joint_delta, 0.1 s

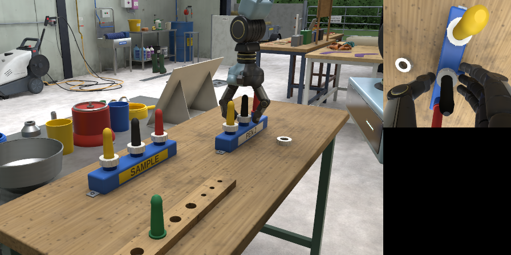R joints 43 32 1 126 -3 22 -31, 438 -346 77, 0 0 -100, 99 -16 0, 53, tips 0 -39 176, 30 37 178, 0 37 179, -30 37 178. Torso joints 564. Base. Camera 349 837 425, 21 -93 -31, -98 -22 0

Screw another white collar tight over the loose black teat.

R577504585499399507278499t500500499i500500500m500500500r500500500 B500500500
